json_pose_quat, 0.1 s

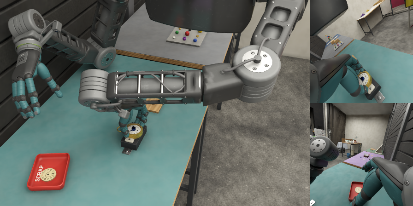R 468 -273 166, 19 50 -84, 95 10 28, 96, tips 15 -12 123, 21 106 124, 4 106 125, -13 107 122. L 369 -86 45, 0 0 -100, 96 -28 0, 42, tips 14 -19 124, 24 -76 125, 5 -75 125, -10 -43 56. Base. Camera 956 187 660, -73 -26 -63, -33 94 0
{"right": {"position": [0.468, -0.273, 0.166], "rotation": [0.089, -0.614, -0.738, -0.265], "gripper": 0.096, "thumb": [0.015, -0.012, 0.123], "index": [0.021, 0.106, 0.124], "middle": [0.004, 0.106, 0.125], "ring": [-0.013, 0.107, 0.122]}, "left": {"position": [0.369, -0.086, 0.045], "rotation": [0.001, 0.800, 0.600, -0.001], "gripper": 0.042, "thumb": [0.014, -0.019, 0.124], "index": [0.024, -0.076, 0.125], "middle": [0.005, -0.075, 0.125], "ring": [-0.010, -0.043, 0.056]}, "base": [0.000, 0.000, 0.000]}

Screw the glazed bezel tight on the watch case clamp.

{"right": {"position": [0.467, -0.273, 0.166], "rotation": [0.090, -0.614, -0.738, -0.266], "thumb": [0.016, -0.012, 0.123]}, "left": {"position": [0.368, -0.085, 0.045], "rotation": [0.002, 0.923, 0.384, 0.002], "gripper": 0.027, "thumb": [0.020, -0.065, 0.105], "index": [0.021, -0.053, 0.119], "middle": [0.005, -0.053, 0.117]}}
